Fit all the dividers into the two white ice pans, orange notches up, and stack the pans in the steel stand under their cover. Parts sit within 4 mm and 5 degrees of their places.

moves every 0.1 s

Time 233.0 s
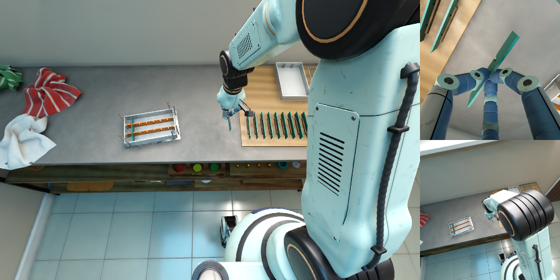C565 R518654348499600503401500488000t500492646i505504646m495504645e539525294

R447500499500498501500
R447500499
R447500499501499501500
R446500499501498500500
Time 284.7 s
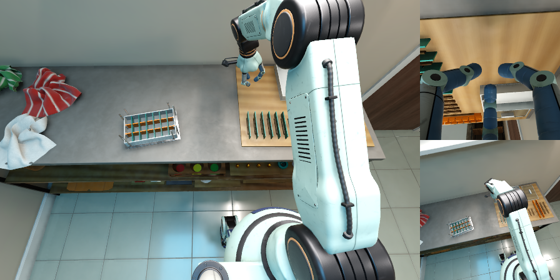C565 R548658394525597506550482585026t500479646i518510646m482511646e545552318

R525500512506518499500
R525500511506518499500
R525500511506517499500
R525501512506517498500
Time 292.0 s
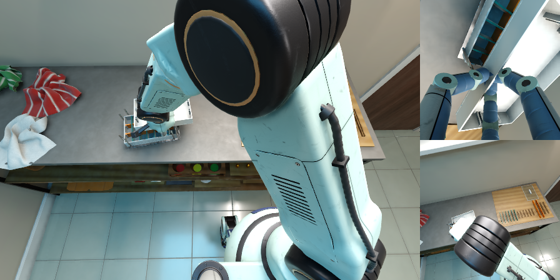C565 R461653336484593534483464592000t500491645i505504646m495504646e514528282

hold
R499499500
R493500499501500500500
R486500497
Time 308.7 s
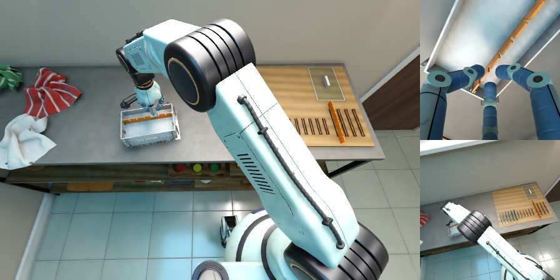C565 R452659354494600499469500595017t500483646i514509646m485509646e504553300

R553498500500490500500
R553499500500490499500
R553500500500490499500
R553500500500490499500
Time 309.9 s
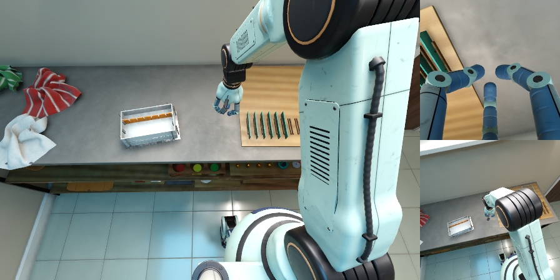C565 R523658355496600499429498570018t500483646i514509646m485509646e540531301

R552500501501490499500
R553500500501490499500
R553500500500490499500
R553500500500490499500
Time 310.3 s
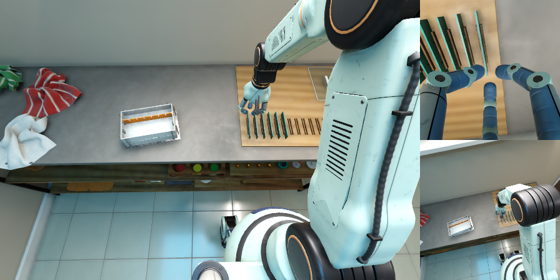C565 R547658355497600499419498559018t500483646i514509646m485509646e551529301

R553500500500490499500
R553500500500490499500
R553500500500489499500
R554500501501489499500
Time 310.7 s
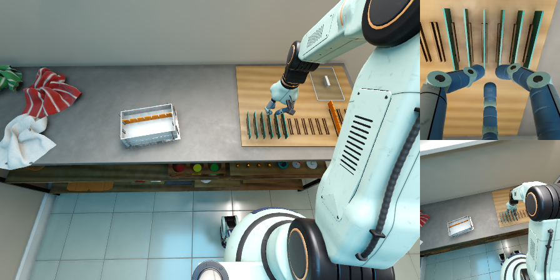C565 R571658355497600499410498545018t500483646i514509646m485509646e563529301

R554500501501490499500
R553500501500490499500
R553500500500490499500
R553501500501490499500
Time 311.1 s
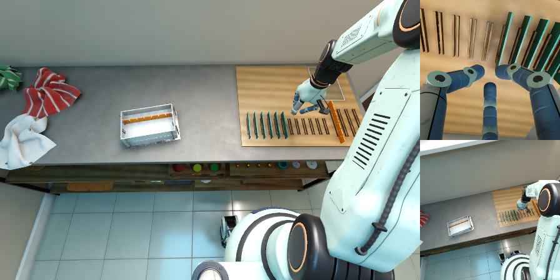C565 R594658356498600500405498530018t500483646i514509646m485509646e574531301

R553500501501490499500
R553500501500490499500
R553500500500490499500
R553501500500490499500
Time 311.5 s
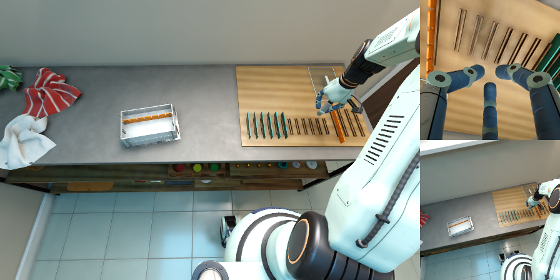C565 R618658356498600500401498515018t500483646i514509646m485509646e586536302

R553504500501490499500
R551509501501490499500
R544519501500491498500
R533528500500494498500
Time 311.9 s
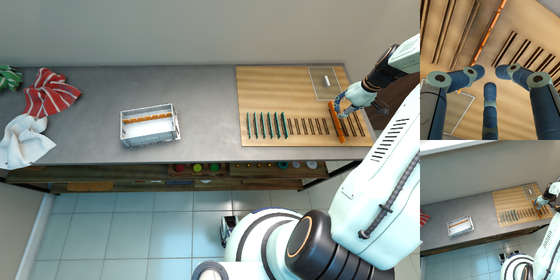C565 R639664357500600500400500501018t500483646i514509646m485509646e598545303

R518526500500497499500
R506520500
R500510500
R499503500
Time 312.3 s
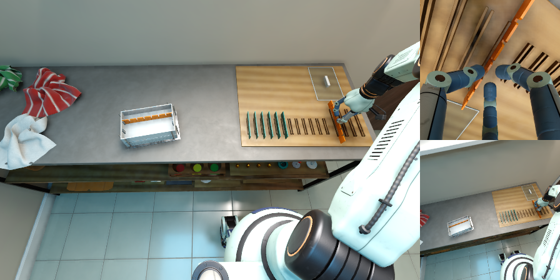C565 R642672356500600499400500499018t500483646i514509646m485509646e602552306

hold
hold
R500506500501499500500
R501512501
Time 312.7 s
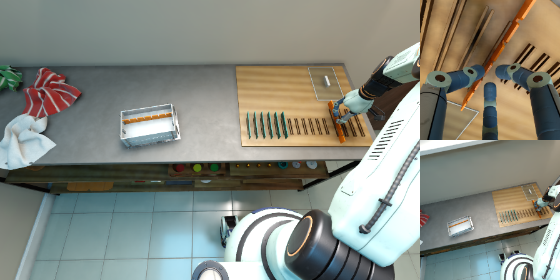C565 R642672357500600500400500498018t500483646i514509646m485509646e602552306

R501514501
R500512500t500504500i497498500m503498500
R500507500
R500503500t500504500i497498500m503498500
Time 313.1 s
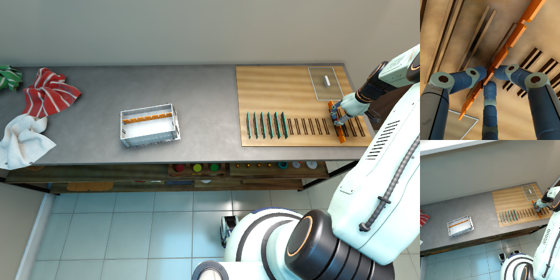C565 R642677357500600500400500498012t500487646i512507646m487507646e603555307

Rt500504500i496498500m504498500
Rt500504500i496498500
Rt500505500i496497500m504498500
Rt500499500i496497500m502499500
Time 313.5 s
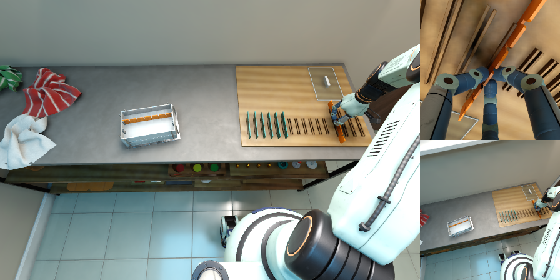C565 R642678357500600500400500498006t500490647i509506647m490506647e603555307

Ri495496500m499500500
R500499500t500502499i498498499m501499499
R500492500t500514493i486491490m514491491
R500483500t500524486i475485478m526484480
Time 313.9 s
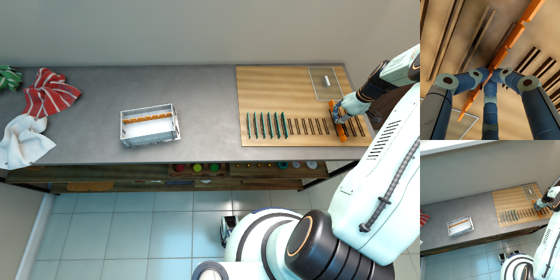C565 R642675357500600501400500498000t500491646i505505646m493505645e603554307

R497468500t500530480i469480468m531481471
R491458499500502500500
R478459499500505499500t500528481i470481470
R463466498500507500500
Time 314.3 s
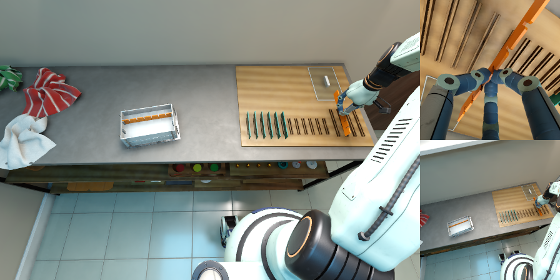C565 R635659356501600501400501503000t500492646i504505646m494505645e597543302

R454477497499509500500
R449487497499510500500
R446494497500510500500t500527481
R446498497500511500500
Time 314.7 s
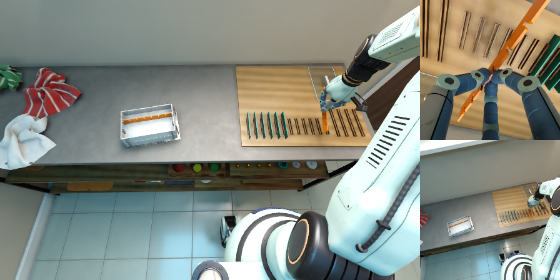C565 R612653355502600501402502518000t500492646i504505646m494505645e584532298

R447500497500511501500
R447500497500510501500
R446499497499510500500
R446500497499511500500
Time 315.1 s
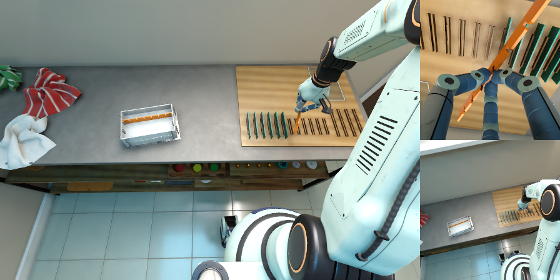C565 R588653353502600500406502534000t500492646i504505646m494505645e572527297

R446500497500511501500
R446500496500510501500
R446499497500510500500
R446500497500511500500
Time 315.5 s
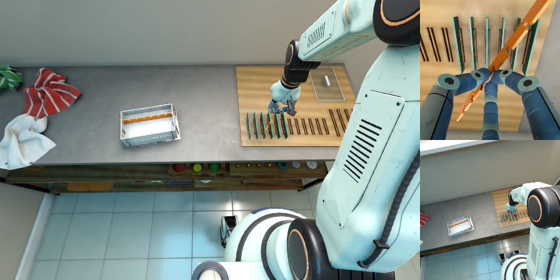C565 R564653352503600500413502549000t500492646i504505645m495505644e561524296

R447500497500511501500
R447500497500510501500
R446500497500510500500
R446500497500511500500
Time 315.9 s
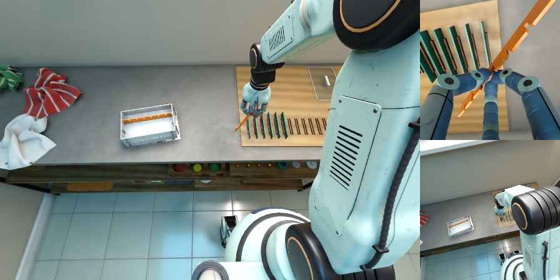C565 R540653350503600500422502562000t500492646i504505645m495505644e550524295

R447500497501511501500
R447500497501510501500
R446500497500510500500
R446500497500511500500
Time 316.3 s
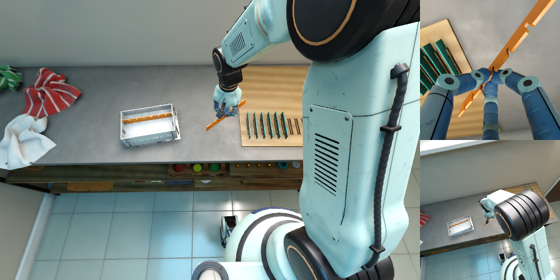C565 R520653349504600500431502573000t500492646i504505645m495505644e538526294

R446500497500511501500
R446500497500511501500
R447500498501510500500
R447501497501510500500
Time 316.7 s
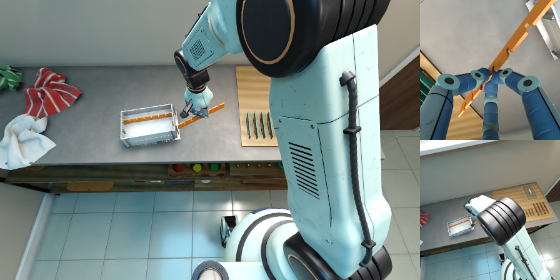C565 R493653347504600501446502584000t500492646i504505645m495505644e527530294

R446500497500511501500
R446500497500511501500
R446500497501510500500
R446500497501510500500
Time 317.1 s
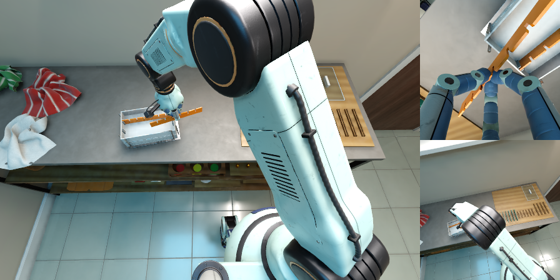C565 R469653345504600501461501592000t500492646i504505645m495505644e514537294

R446500497501510501500
R447501497500510501500
R449504497500510501500
R457508498501509500500
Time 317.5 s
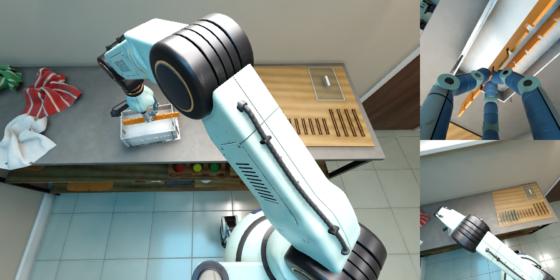C565 R446654344504600500475501597000t500492646i504505645m495505644e502548294

R473512498501505500500
R488514499500502501500
R498509500
hold
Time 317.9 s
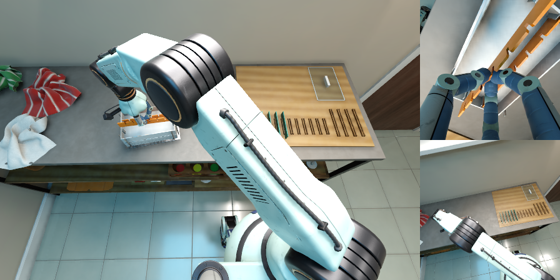C565 R441659343504600500479501598000t500492646i504505645m495505644e497555294

hold
R500500500
hold
R500501500501500499500
R499501500501499497500
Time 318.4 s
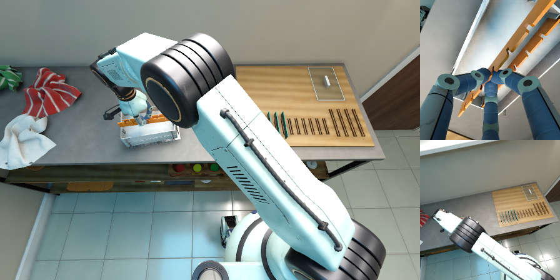C565 R441659343504600500479501598000t500492646i504505645m495505644e496555294

R499500499501499496500
R499500500501499496500
R499501500501499496500
R498501499501499497500
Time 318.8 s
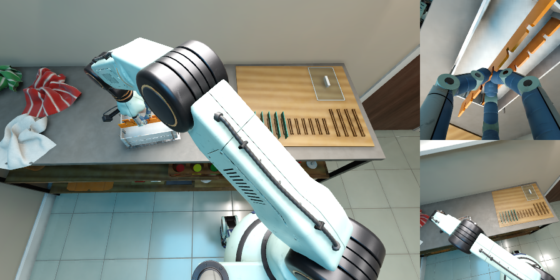C565 R440659343510599502477500597000t500492646i504505645m495505644e494557294

R499502499
R500503500500500499500
R500505500
R499506500
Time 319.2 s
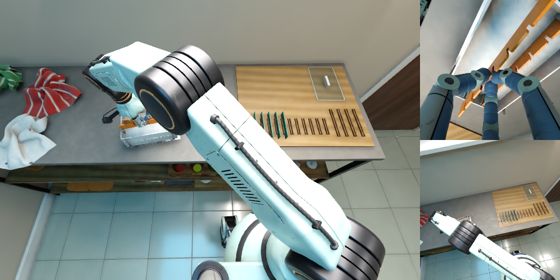C565 R440661343512599502477500597000t500492646i504505645m495505644e493559293

R499505500
R499505500
R500507500500500501500
R501509500500500503500
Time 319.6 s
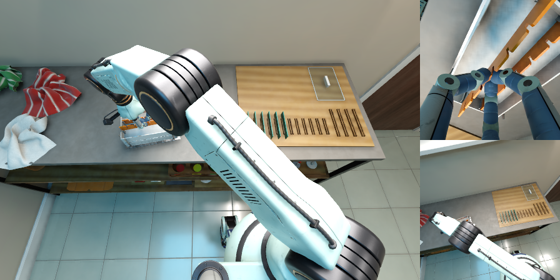C565 R440663343512599502477500597000t500492646i504505645m495505644e493560294

R502509500499500503500
R501509500499500503500
R500508500
R500507500
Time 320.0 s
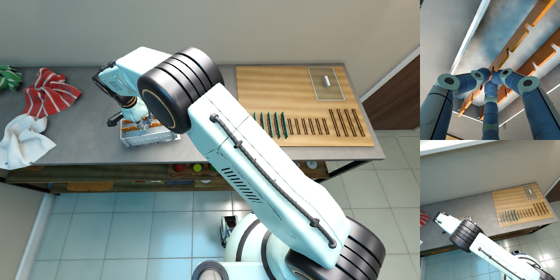C565 R440667343508600501477500597000t500492646i504505645m495505644e493561295

R500506501
R500505501
R500503500
hold
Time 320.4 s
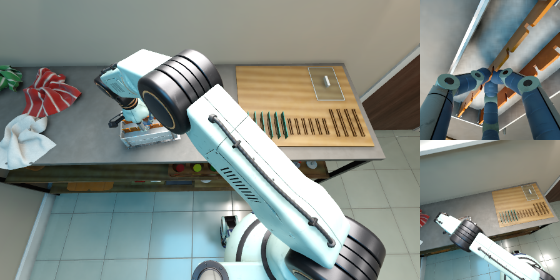C565 R440669343508600502477500597000t500492646i504505645m495505644e493562295

hold
R500501500t500515491i483489487m516490488
R500500500t500500501i499500500m501500500
Rt500498500i502501500m498501500
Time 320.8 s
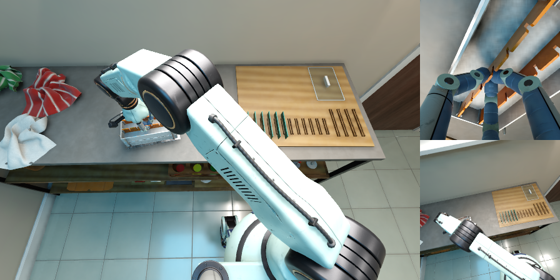C565 R440669343508600502477500597002t500491647i505506646m493506645e493562295

Rt500496500i503502500m497502500
Rt500494499i507503500m495502500
R500499500t500493499i507502500m495502501
R500492500t500496500m495501501
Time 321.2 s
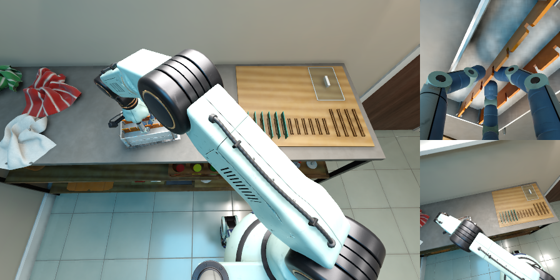C565 R440669343508600501477500597014t500484646i512508646m488508645e493562295

R502484500i504500500
R511478500500497500500i502500501m498500501
R523476501499494500500
R538483502499490500500
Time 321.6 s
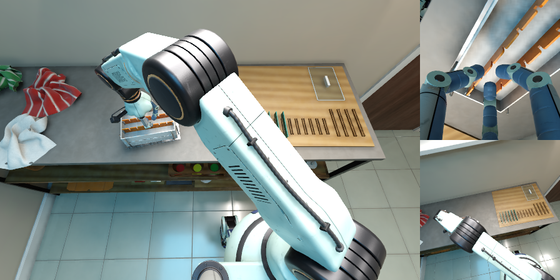C565 R447659344507600502470500596018t500483646i515509647m486508647e498553294

R549493502499487500500
R554498503498486501500
R553499503498486500500
R553500502499485500500
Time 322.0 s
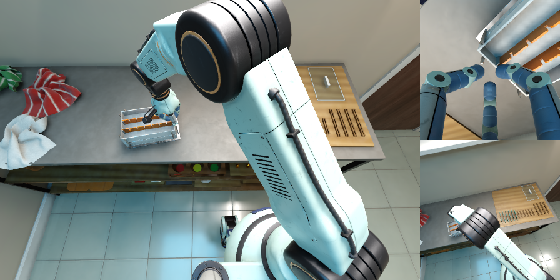C565 R471658345506600502450502587018t500483646i514509647m486508647e510541295

R554500502499485500500
R554500502498486500500
R553500503498486500500
R553500503499486500500
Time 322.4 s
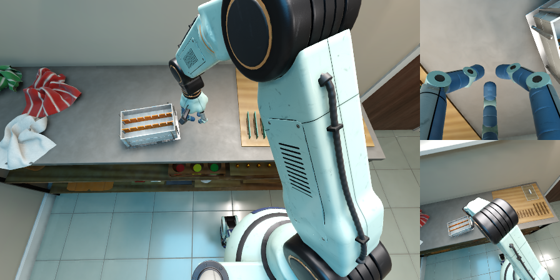C565 R495659346504600501432502573018t500483646i514509647m486508647e523533296

R554500502499486500500
R554500502499486500500
R553499503499486500500
R553500503499485500500
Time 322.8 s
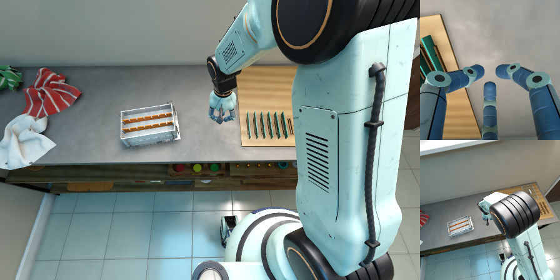C565 R519658348503600501418502557018t500483646i514509647m486508647e536529297

R553500502499485500500
R554500502500486500500
R553500503500486501500
R554500503499485500500
